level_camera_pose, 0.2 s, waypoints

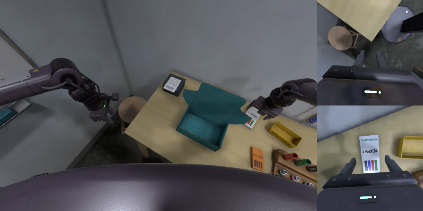R 557 651 354, 18 97 18, 72 0 -70, 88. L -224 553 276, 16 99 0, 0 0 -100, 34. Base. Head 0 58. Camera 1525, 0 85 53, 100 0 0
R639663339518597518572500430088 L444638319516599500500500400034 B500500500 E500500

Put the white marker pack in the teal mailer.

R639664338518597519572500431088 L444638319516599500501500400034 E502499
